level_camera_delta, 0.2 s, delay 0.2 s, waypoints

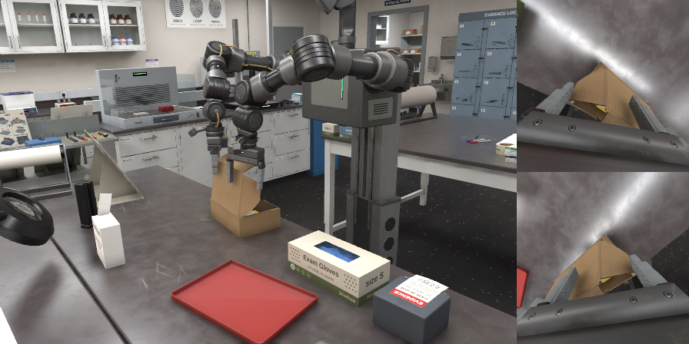R -169 395 1432, -2 100 -9, -3 9 100, 94. L -59 395 1249, -9 100 3, -86 -9 50, 101. Base. Camera 582, -1 28 96, 100 4 0

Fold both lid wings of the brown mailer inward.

R510504491496520485484 L497503512515481496477 B500500500
